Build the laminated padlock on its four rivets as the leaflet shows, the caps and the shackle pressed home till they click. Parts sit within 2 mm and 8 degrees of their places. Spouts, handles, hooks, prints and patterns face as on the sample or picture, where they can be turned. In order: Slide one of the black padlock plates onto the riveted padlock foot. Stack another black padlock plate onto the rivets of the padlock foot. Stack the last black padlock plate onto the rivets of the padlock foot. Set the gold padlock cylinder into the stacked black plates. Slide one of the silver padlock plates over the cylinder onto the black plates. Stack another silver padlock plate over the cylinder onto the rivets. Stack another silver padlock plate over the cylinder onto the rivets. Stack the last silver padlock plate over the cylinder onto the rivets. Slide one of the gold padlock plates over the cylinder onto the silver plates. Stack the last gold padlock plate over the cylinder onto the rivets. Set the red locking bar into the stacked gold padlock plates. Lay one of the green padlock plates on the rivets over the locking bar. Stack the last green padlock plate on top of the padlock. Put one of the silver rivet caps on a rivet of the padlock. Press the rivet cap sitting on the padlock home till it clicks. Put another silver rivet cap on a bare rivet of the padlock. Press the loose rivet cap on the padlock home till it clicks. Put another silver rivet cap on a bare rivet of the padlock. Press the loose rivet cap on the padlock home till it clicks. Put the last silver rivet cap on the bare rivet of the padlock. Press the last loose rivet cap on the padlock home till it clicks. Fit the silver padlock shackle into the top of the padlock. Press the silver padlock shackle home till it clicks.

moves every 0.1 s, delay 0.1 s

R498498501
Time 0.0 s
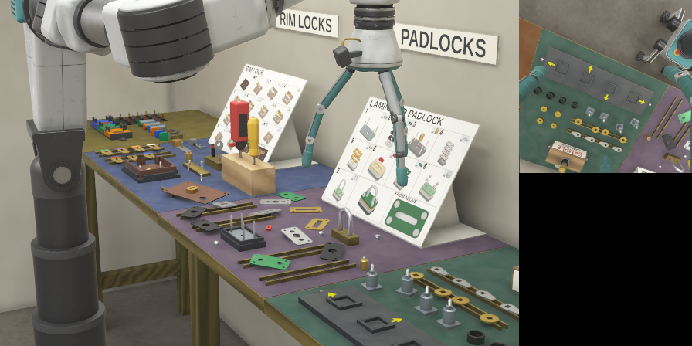C516 R540582552500600500465500594175t500404700i583548700m417548700e470526495

B500504500
B499513500
B497527500
R497497506 B495541500
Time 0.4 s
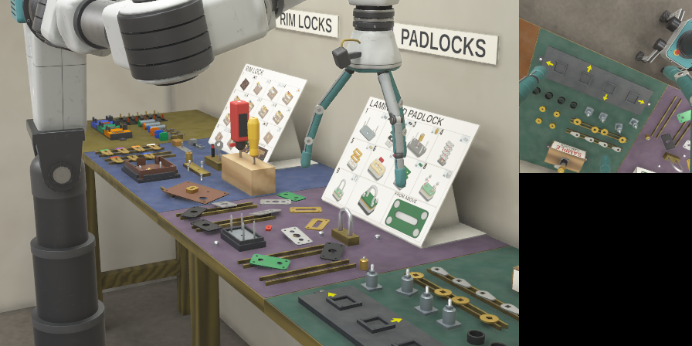C516 R539583555499600501466499594175t500404700i583548700m417548700e468526500

B494552500
B494560500
B494564500
B493565500
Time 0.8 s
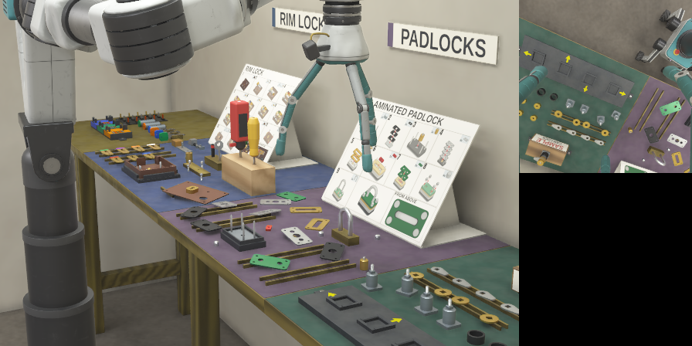C516 R527582579500600500465500594175t500404700i583548700m417548700e459526522

B493562500
B494556500
B495548500
B496539500
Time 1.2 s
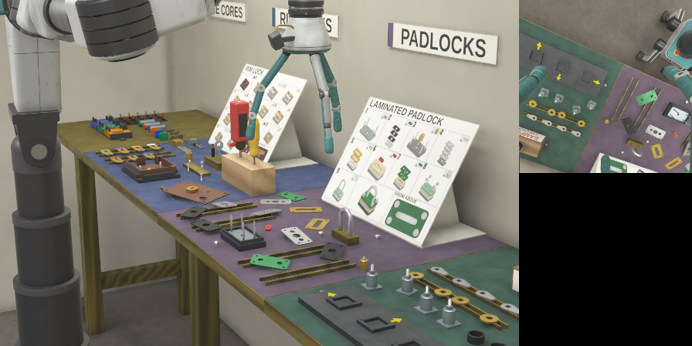C516 R516581602500600499465501594175t500404700i583548700m417548700e447526543

B497527500
B499514500
hold
hold
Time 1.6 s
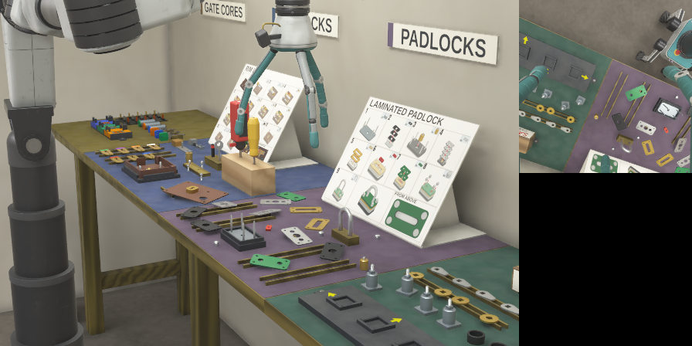C516 R513581608500600500466500594175t500404700i583548700m417548700e443526550

hold
hold
hold
hold
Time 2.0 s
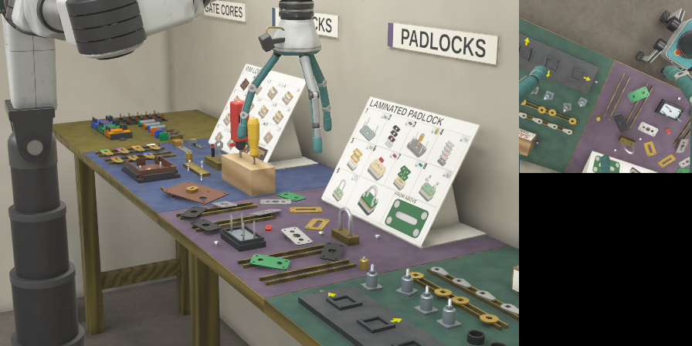C516 R514582605500600500466499594175t500404700i583548700m417548700e443526549

hold
hold
hold
hold
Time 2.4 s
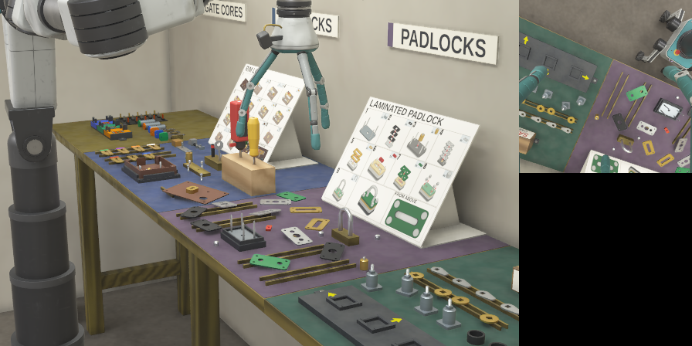C516 R513582607500600500465500594175t500404700i583548700m417548700e444526550

R500502503500498500500t500501500i499500500m501500500
R501506507500497500500t500507500i494497500m506497500
R502510510501495500500t500512500i490494500m510494500
R503512511501495499500t500511500i490494500m509494500
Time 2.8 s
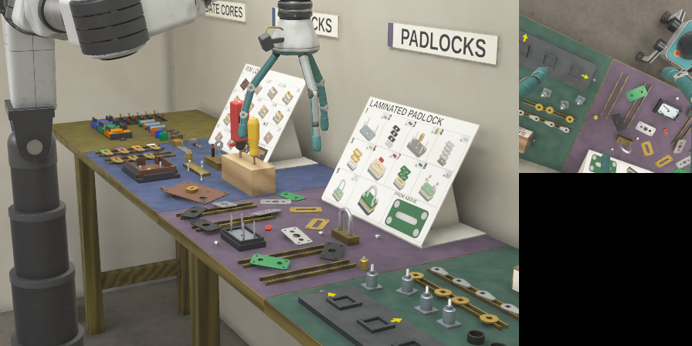C516 R514584609500600500463500593163t500412700i576544700m424544700e445526551

R503513511501494499500t500511500i491494500m509494500
R503515513501493499500t500511500i491494500m509495500
R504517515501492500500t500511500i491495500m509495500
R505519516501491500500t500511500i490495500m510495500
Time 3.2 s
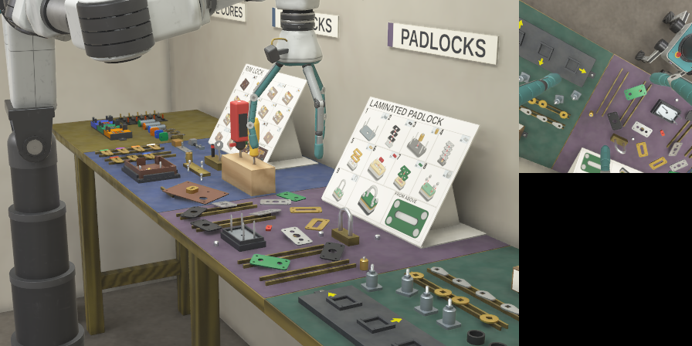C516 R516588612500600501456499590137t500426700i565537700m434538700e446527552

R506519517501491499500t500511500i490495500m510495500
R505520517501491499500t500511500i490495500m510495500
R505520518501491499500t500511500i490494500m510494500
R506520517501491500500t500511500i490494500m510494500
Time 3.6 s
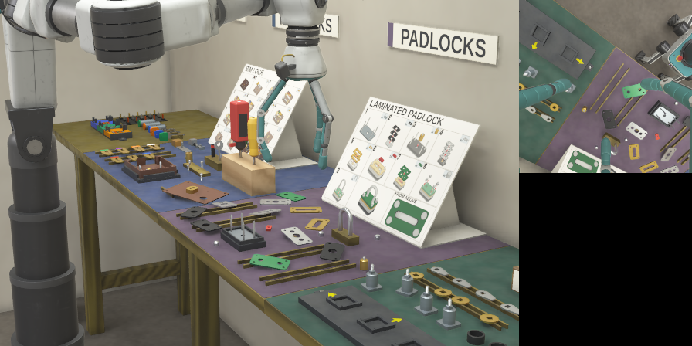C516 R518596618500600503447498585108t500441700i552531700m447531700e450530554

R506520518502491500500t500511500i490494500m510494500
R506521517502490499500t500512500i490494500m510494500
R506521518502490499500t500512500i490494500m510494500
R506520517501490499500t500501500i498499500m502499500
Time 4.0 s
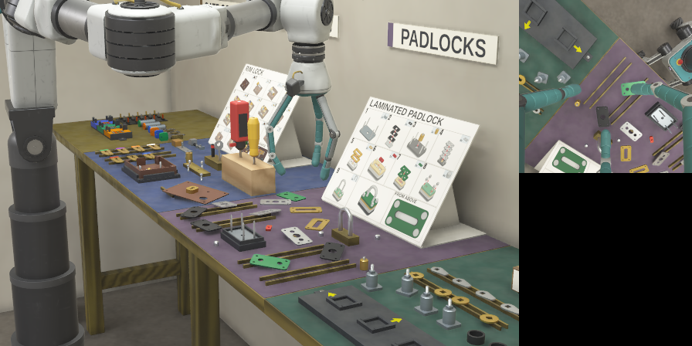C516 R521604624500600505436496577073t500458700i537522700m462522700e455534558

R506521518501491500500t500509498i488493498m512493498
R506521518501491500500t500503500i498498500m502498500
R506521518501491500500t500503500i497498500m503498500
R505520517501491499500i502501501
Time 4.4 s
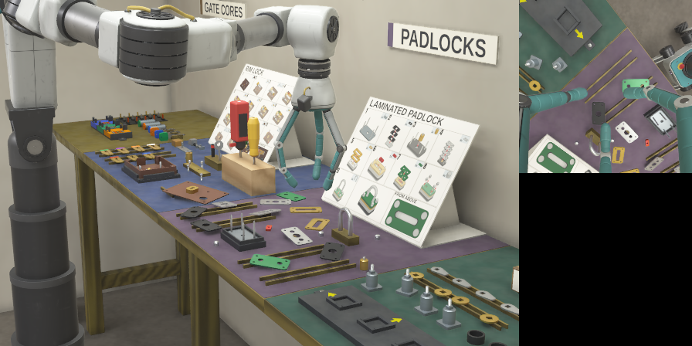C516 R523611630499600506429495570060t500463699i532518699m468518699e458537561

R506520517502491499500
R506520517502490500500
R506521518502490500500
R506521518501490500500e511510513
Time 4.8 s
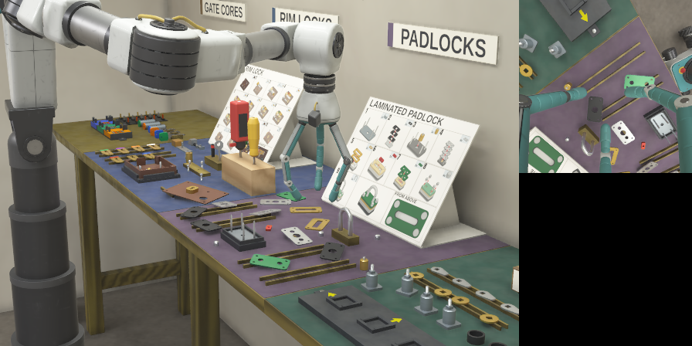C516 R526620637498600508420494560061t500463699i533519700m468518699e463543566

R506521518501491500500e511509513
R506520518501491500500
R506520517501491500500
R506520517501490500500
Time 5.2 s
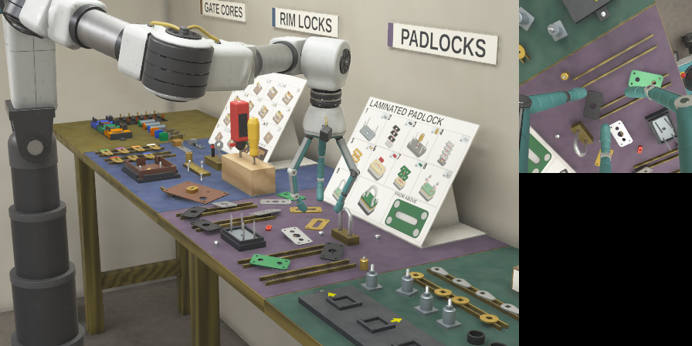C516 R529627643496600509414492551061t500463699i533519700m468518699e467546571

R506520517502490500500
R506521518502491500500
R506520517501491500500
R506519516501492500500
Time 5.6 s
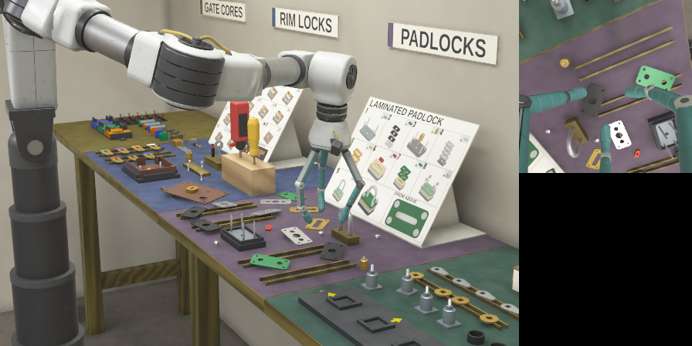C516 R531634648495599510410491542061t500463699i533519700m468518699e469549575

R505517515501492500500
R504515514501493500500
R503513512501493499500
R503512511501494499500
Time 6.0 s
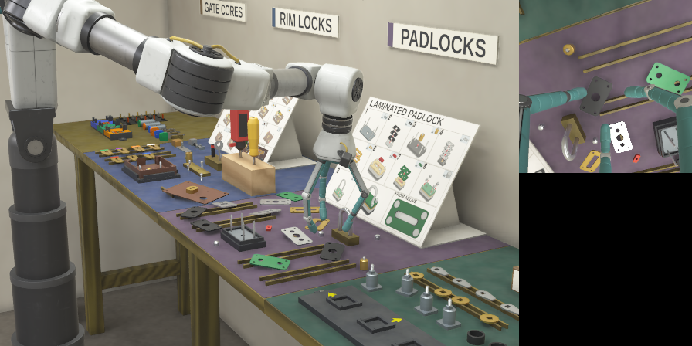C516 R533640653493599511406490533061t500463699i533519700m468518699e472553580

R503511509501495500500
R503509508500496500500
R501505506
hold
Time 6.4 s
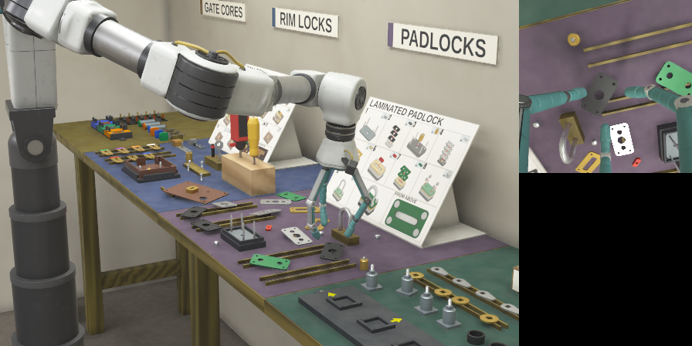C516 R535644656493599511404490527061t500463699i533519700m468518699e474556584

hold
R498499501
hold
hold
hold
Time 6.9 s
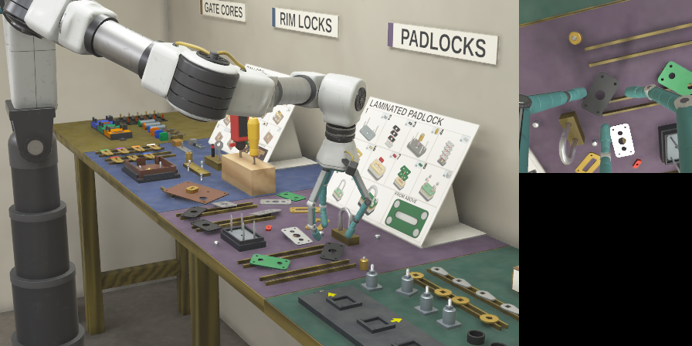C516 R535645656493599511404490527061t500463699i533519700m468518699e474556585

R498498501
R497497502
hold
hold
R499498501
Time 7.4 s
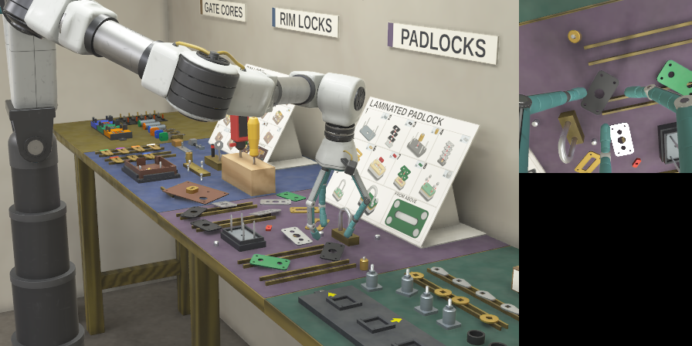C516 R534645656493599511404490527061t500463699i533519700m468518699e474556585

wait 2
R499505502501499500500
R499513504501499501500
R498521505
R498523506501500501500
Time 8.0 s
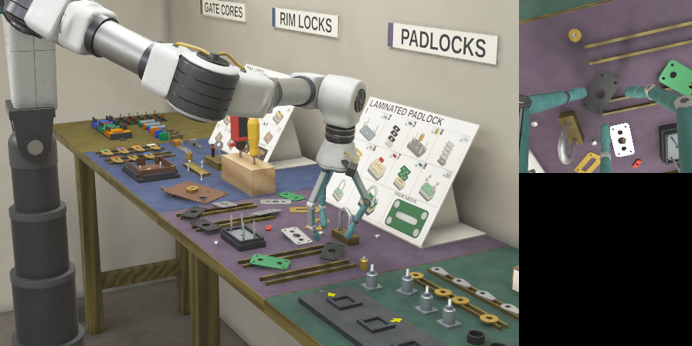C516 R534646657493599512404490526061t500463699i533519700m468518699e474557585

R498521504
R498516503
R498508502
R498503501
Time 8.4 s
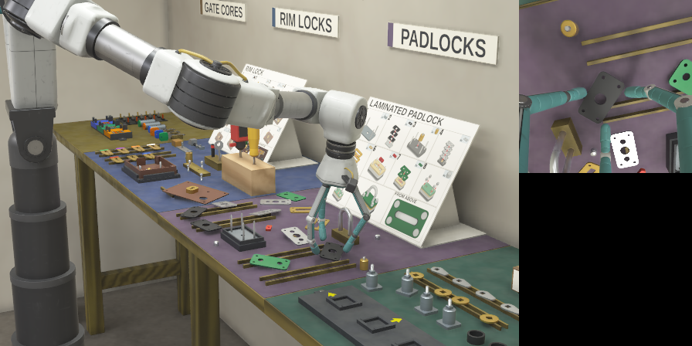C516 R534655659491599513404488526061t500463699i533519700m468518699e475561588

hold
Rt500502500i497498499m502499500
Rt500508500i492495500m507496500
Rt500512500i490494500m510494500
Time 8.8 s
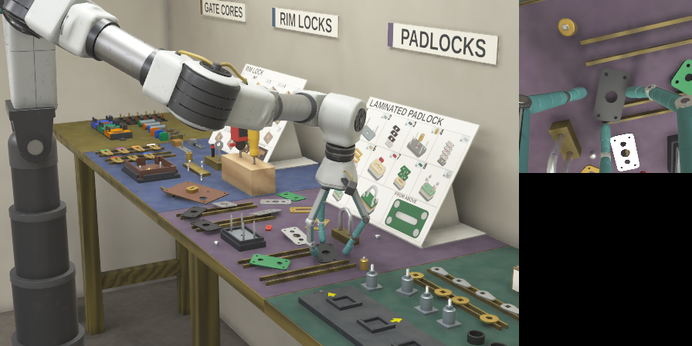C516 R534655659491599512404488526061t500464699i533519700m468518699e475561588

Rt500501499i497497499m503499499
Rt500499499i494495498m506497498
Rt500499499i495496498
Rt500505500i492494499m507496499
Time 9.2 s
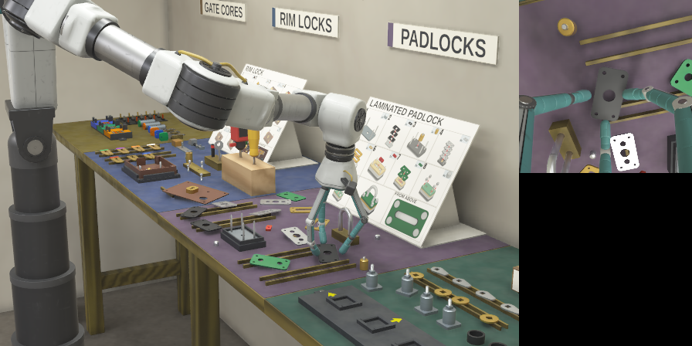C516 R534655659491599512404488526049t500470698i528517699m475514698e475561588

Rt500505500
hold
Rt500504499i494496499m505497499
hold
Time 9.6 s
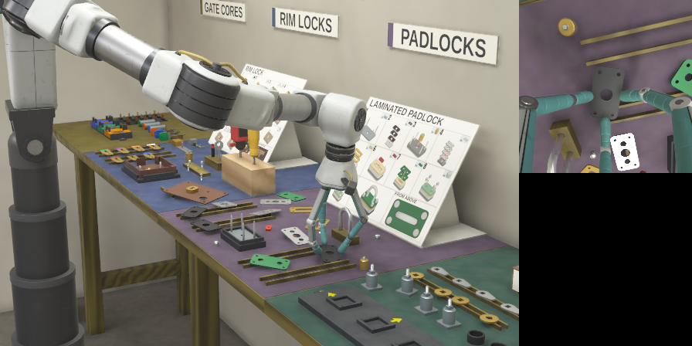C516 R534655659492599513404489526040t500474698i524515698m478512698e475561588

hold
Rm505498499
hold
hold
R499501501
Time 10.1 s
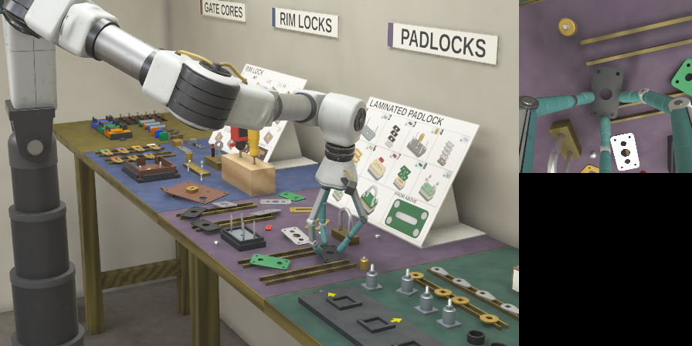C516 R534655659492599513404489526037t500476698i522514698m479512698e475561588

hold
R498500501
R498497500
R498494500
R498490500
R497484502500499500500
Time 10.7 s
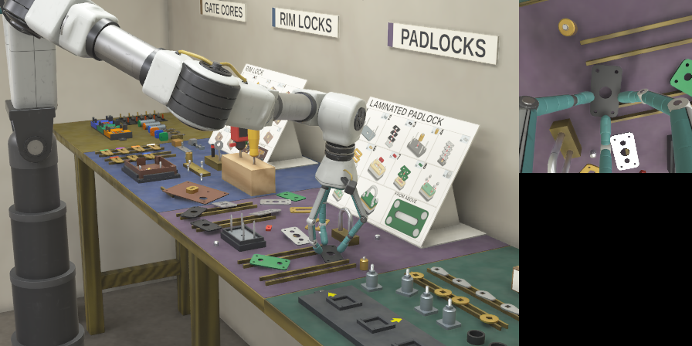C516 R534654659492599512404489526035t500475698i521514698m482510698e474561588

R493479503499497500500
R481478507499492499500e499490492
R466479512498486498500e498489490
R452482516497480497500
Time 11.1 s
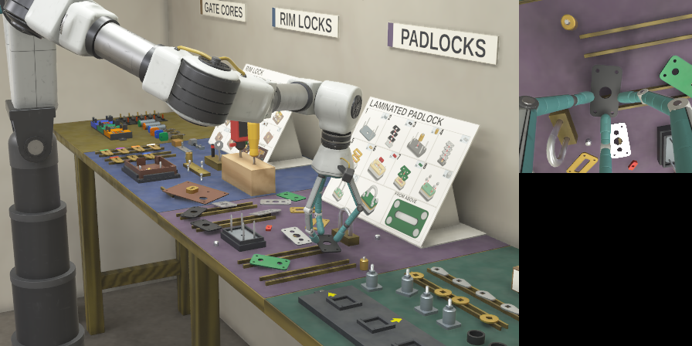C516 R531648660492599511403489521034t500475698i521514698m483510697e474558586

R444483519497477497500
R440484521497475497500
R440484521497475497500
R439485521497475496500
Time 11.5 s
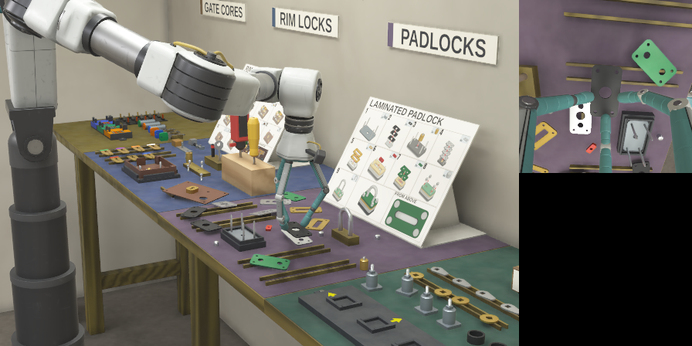C516 R510642667494600505401495490034t500475698i521514698m483510697e473556582

R439485520498475496500
R443486519498476496500
R449488517499479497500
R462497513499485498500
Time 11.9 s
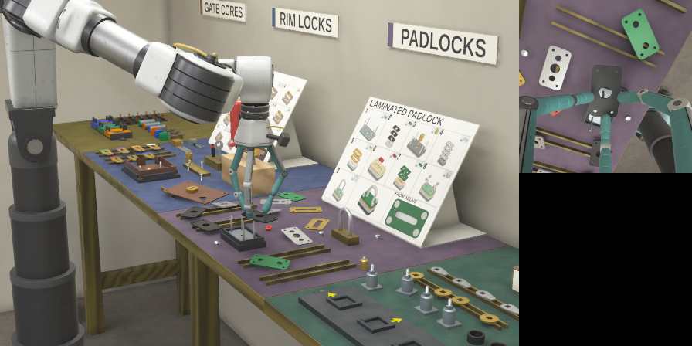C516 R492638672498600501406499465034t500475698i521514698m483510697e472557582

R475506508500490499500
R488509504
R495505501
hold
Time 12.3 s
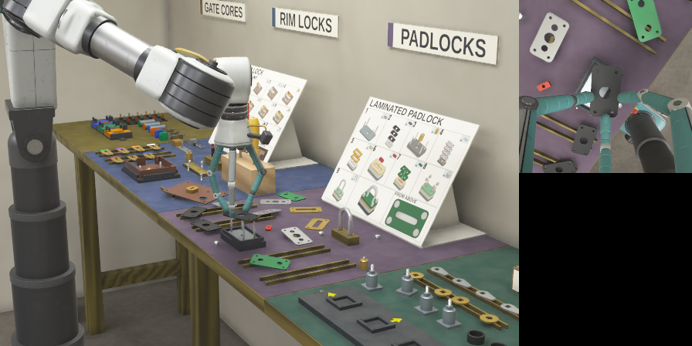C516 R484639675499600501411500454034t500475698i521514698m483510697e472559584

hold
hold
R499498502499504500500
R499498503499508500500
R499497505499512500500
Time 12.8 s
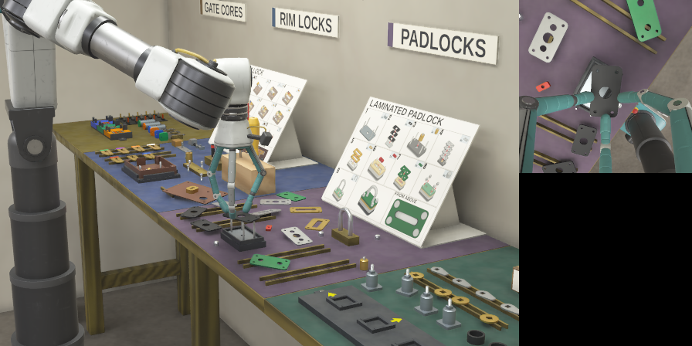C516 R484639675499600501409500458034t500475698i521514698m483510697e473559584

R498497506499515500500
R498496507500518500500
R498496507500520500500
R498496506500519500500
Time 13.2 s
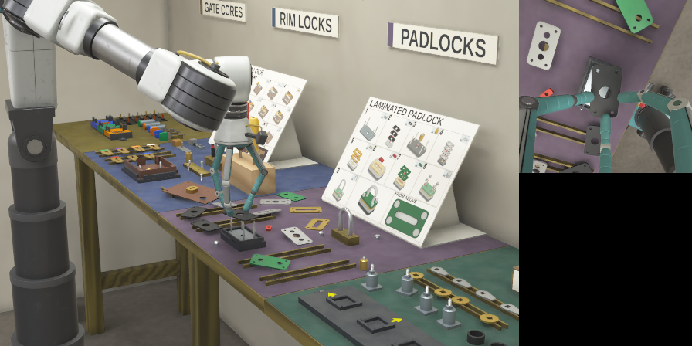C516 R484639677499600501403499477034t500475698i521514698m483510697e473561586

R498497506499518501500
R498500505499514501500
R498502504499510500500
R498502502500506500500
